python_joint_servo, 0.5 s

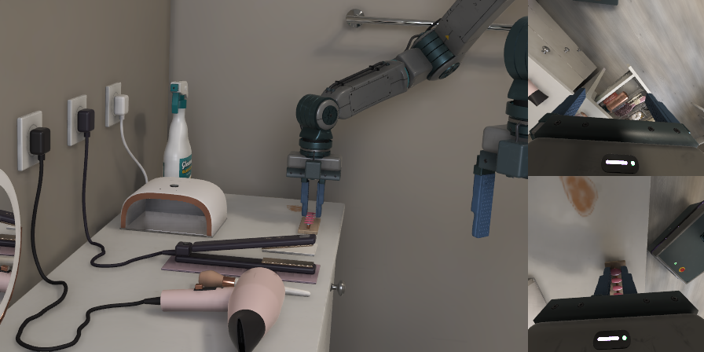R joints -18 48 92 48 -73 -43, 347 -551 32, 0 0 -100, -71 71 1, 18. L joints 45 0 64 0 -109 0, 724 239 233, 0 0 -100, 0 100 0, 110. Torso joints 880. Camera 1534 801 499, -60 -77 -22, -79 61 5
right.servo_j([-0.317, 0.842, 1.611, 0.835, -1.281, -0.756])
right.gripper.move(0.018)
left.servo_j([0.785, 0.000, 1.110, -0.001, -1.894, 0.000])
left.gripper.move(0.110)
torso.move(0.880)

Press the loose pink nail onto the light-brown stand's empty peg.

right.servo_j([-0.317, 0.838, 1.604, 0.835, -1.270, -0.763])
right.gripper.move(0.036)
